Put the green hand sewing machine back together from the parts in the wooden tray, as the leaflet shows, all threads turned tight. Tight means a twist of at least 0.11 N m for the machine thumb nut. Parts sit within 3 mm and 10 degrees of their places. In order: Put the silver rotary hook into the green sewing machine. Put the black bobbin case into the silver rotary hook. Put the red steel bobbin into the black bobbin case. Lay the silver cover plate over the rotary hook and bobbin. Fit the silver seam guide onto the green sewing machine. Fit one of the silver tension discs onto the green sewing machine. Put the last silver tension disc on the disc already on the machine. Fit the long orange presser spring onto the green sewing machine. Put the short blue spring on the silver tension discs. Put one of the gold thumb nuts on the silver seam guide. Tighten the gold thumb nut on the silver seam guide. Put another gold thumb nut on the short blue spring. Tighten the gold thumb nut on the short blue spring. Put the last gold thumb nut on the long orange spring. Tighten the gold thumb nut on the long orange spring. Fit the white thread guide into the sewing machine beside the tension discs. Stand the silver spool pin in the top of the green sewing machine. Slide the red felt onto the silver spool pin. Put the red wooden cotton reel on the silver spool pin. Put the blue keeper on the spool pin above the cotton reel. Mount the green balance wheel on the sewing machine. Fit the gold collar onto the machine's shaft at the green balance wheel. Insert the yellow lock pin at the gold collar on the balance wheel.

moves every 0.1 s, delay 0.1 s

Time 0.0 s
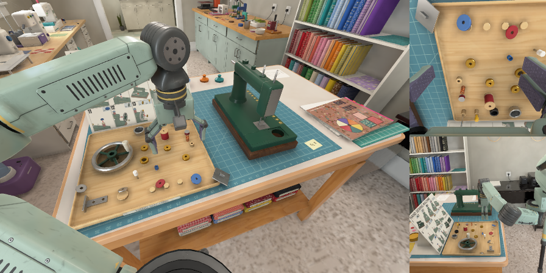C544 R481584333500600500404500472120e415542274 E483543

hold
R500497500
R500491500e500491500
R500485500e500484500
R500485500e500483500
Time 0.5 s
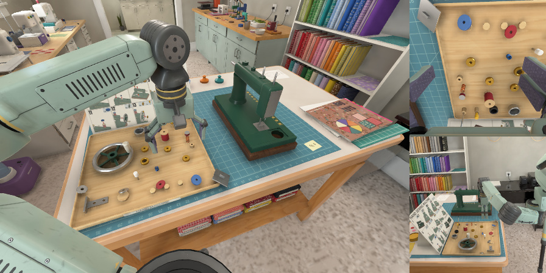C544 R481584333500600500404500472120e415542274 E483543

R500490500e500489500
hold
hold
hold
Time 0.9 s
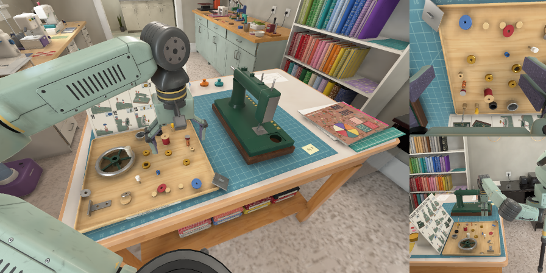C544 R481584333500600500404500472120e415542274 E483543

hold
R488505511500492501460
R475510523501484501460
R467512531501478501460
R464513534501475502460
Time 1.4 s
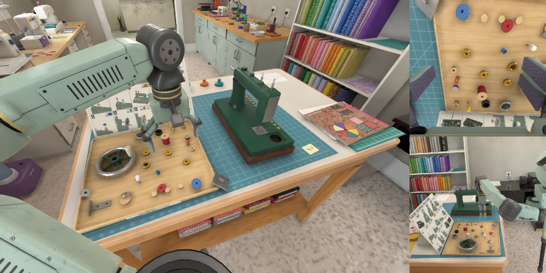C544 R474587340499600500410499457114e415543274 E483543

R463514535502475502460
R462514536502474502460
R463513535502474503462
R462514536503474503500
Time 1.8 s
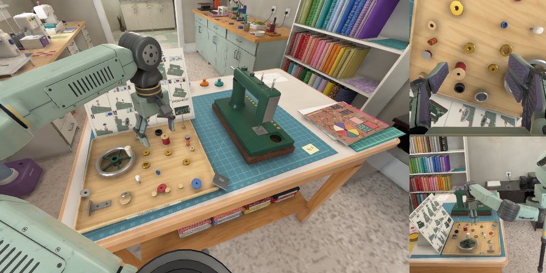C544 R458593355496600500434498425079e416544278 E483543

R463514535503475502500e500514516
R463514534503475502500e500519519
R469512530502479502500e503512517
R477509522502485502500
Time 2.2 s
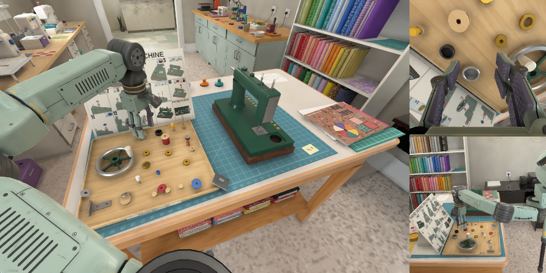C544 R442600370494600501465499406055e417549286 E483543

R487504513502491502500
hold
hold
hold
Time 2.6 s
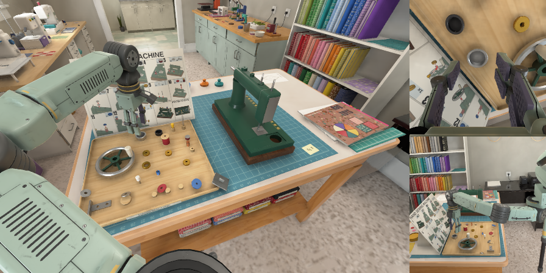C544 R438601375492600502476500403055e418550288 E483543

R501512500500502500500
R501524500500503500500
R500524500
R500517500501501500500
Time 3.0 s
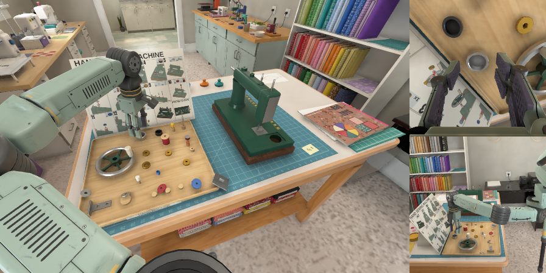C544 R438608375492600502474500404055e417554288 E483543

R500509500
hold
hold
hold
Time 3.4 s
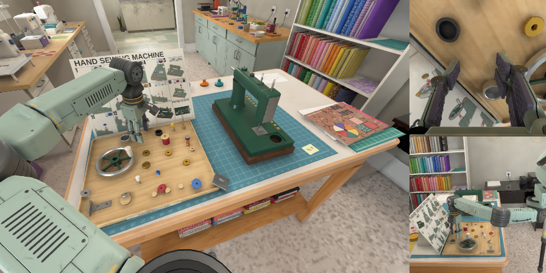C544 R438611375492600503473501404055e416555287 E483543

R498489499
R494479498
R481480495500498500500
R469487492
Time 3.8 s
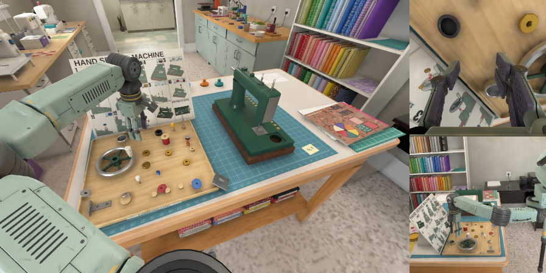C544 R436606375492600503473501404055e416552285 E483543

R468491491499498500500
R477491494500498500500
R489494497
hold
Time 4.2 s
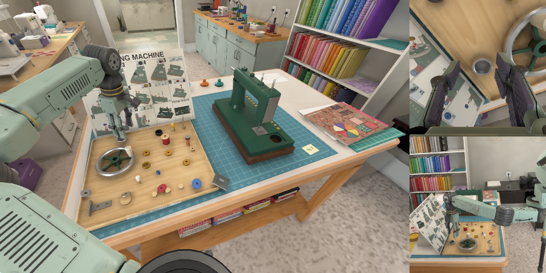C544 R424601372492600503476501403055e414551281 E483543

R500500500
hold
R499501500500499500500
R496505499500495500500
R493509498500491500500
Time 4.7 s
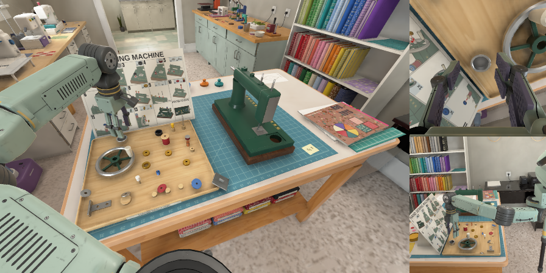C544 R423602371491600502478501402055e414551281 E483543

R493515499500491500500
R495518499500494500500
R497518500500497500500
R499514500
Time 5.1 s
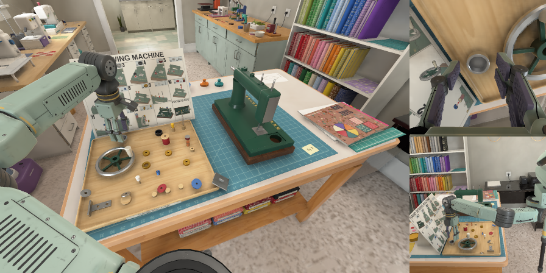C544 R421608371491600501489500401055e413554281 E483543

R500508500
hold
R500500500
hold
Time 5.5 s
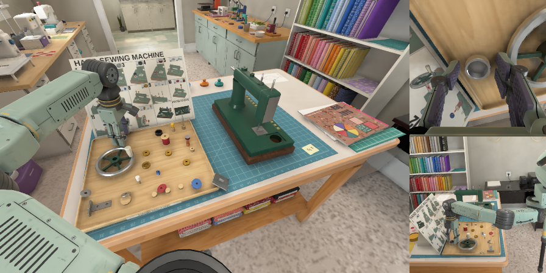C544 R421611371491600501489500401055e413555281 E483543

R500500500500500500484
hold
hold
hold
hold
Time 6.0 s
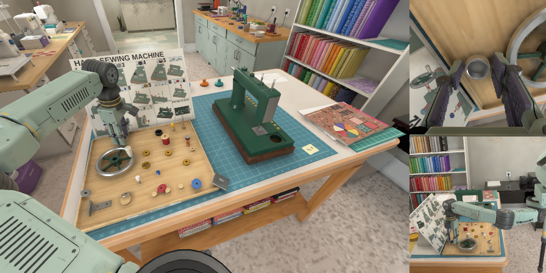C544 R420611371491600501489500401040e413555281 E483543

hold
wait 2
R504486499
R511474498
R527472494
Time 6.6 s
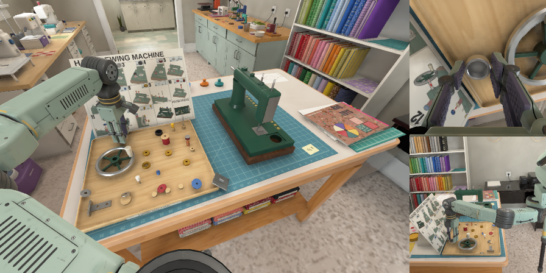C544 R423606370491600501489500401040e414552281 E483543

R542478491500499500500
R548484489500499501500
R549486489
R550488490500500500500
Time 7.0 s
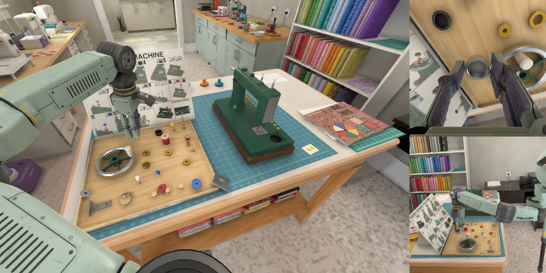C544 R442598366490599502490501400040e416546281 E483543

R551489490e507495510
R550489490500499500500e506502514
R551490491e510498517
R552490492500499500500e514491518
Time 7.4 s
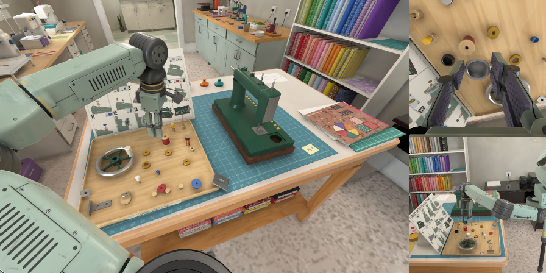C544 R465593361489599503491502400040e420543286 E483543

R551490492
R552490491500500501500e517496523
R552490492501500501500e518502527
R550491492501499501500e521496525
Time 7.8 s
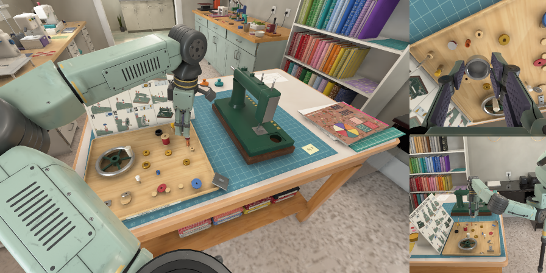C544 R488588357488599504492503400040e428541296 E483543

R551491492501499501500
R551491492502500501500e528494525
R550491492502500502500e530500528
R550491492502500502500e533494525
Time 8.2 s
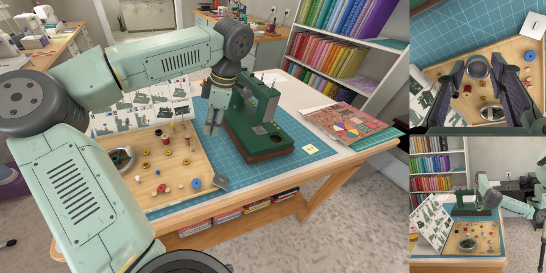C544 R510584353485599506492505400040e441538307 E483543

R551490492503500502500e537487520
R551491492503499502500e539494522
R551492494503499501500e542502525
R551494496503500501500e544500521
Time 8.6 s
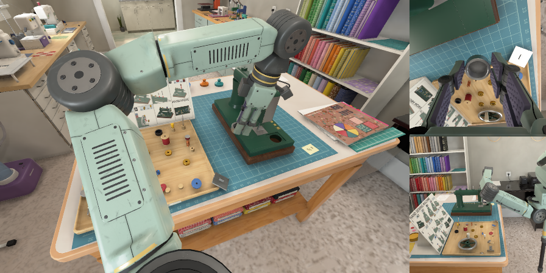C544 R533580349482598510493509401040e459535317 E483543

R553496498
R552500503500500499500
R550506509498499497500
R544515518496499494500
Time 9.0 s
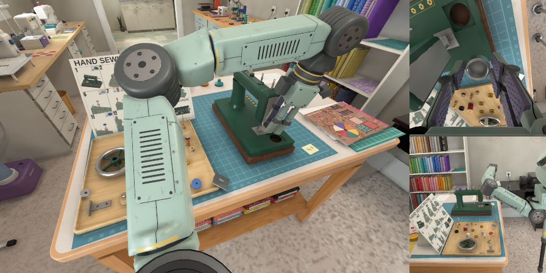C544 R556580350482598510494509401040e480535324 E483543

R536523524494499492500
R521528521494500493500
R509526514496500496500
R503516507
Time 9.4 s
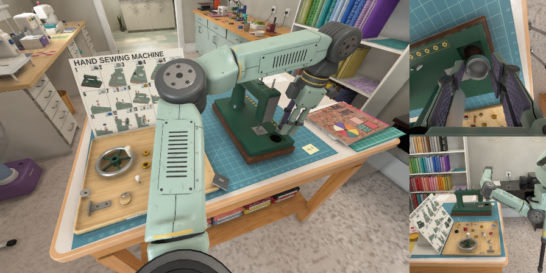C544 R567591358490599501495500400040e489544329 E483543

R500505502500500498500
hold
hold
R498506503
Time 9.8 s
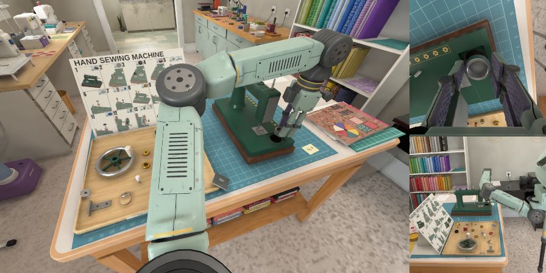C544 R567592359491600501495500400040e488545330 E483543

R496512505
R496514504
R498512502
R499506500
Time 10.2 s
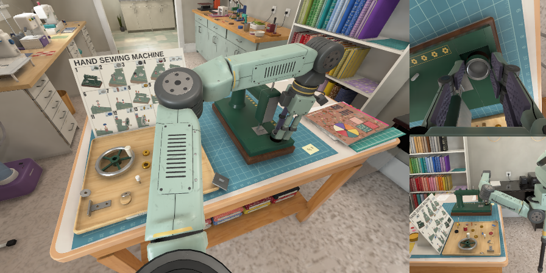C544 R566598360491600501495500400040e486548331 E483543

hold
R500500500
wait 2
R500502500
R500505500
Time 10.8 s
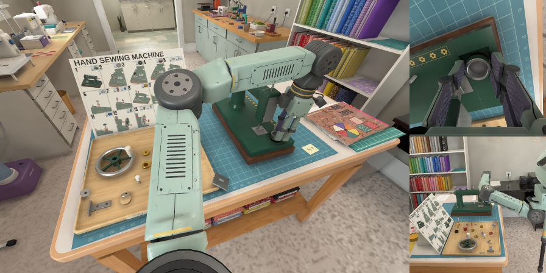C544 R566598360492600501495500400040e486548331 E483543

R501506500
R501505500500501501500
R500503500
R500502500500500500500
